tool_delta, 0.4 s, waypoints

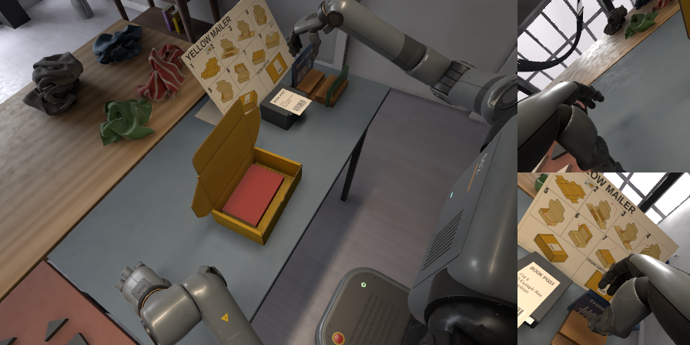R 84 618 846, -1 100 1, -84 -1 54, 44, tips 17 17 124, 26 77 125, 6 77 124, -15 77 121. L -287 681 157, -12 99 7, 83 14 -55, 96, tips 17 17 120, 30 -110 121, 6 -111 123, -18 -111 119. Base. Camera 794, -8 83 55, 100 10 0

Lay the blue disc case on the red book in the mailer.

R447534515501499501500t500500501i500500500m500500500r500500500 L500500500t500500500i500501500m500500500r500500500 B500500500
